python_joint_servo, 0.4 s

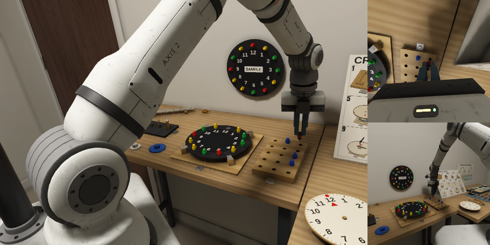R joints -14 48 84 0 47 -32, 664 146 69, 0 0 -100, 72 -70 0, 9. Torso joints 558. Base. Camera 84 -344 475, 35 83 -43, 89 -44 -13
arm.servo_j([-0.236, 0.844, 1.472, 0.003, 0.826, -0.566])
arm.gripper.move(0.009)
torso.move(0.558)
base.move(0.000, 0.000, 0.000)

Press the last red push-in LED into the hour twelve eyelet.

arm.servo_j([-0.360, 0.781, 1.524, 0.003, 0.838, -0.442])
arm.gripper.move(0.000)
